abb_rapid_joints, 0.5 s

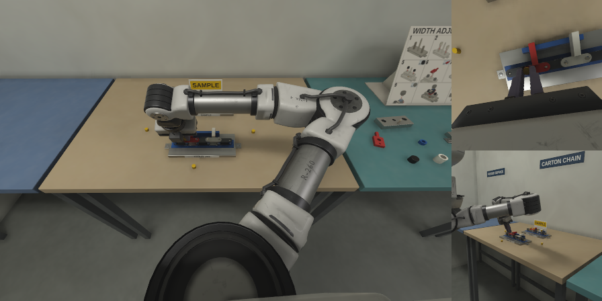R joints 47 101 -84 130 79 -87 -93, 669 111 56, 39 -3 -92, -5 -100 1, 13. Torso joints 569. Camera 245 -5 505, 62 -4 -78, -6 -100 0
MoveAbsJ [47.3,100.8,-84.3,130.1,79.0,-86.6,-92.9], vmax, fine, tool0;
g_MoveTo 12.7;
Set_torso [569.3];

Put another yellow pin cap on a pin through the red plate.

MoveAbsJ [47.2,101.1,-83.4,129.7,80.1,-87.0,-93.3], vmax, fine, tool0;
g_MoveTo 23.7;
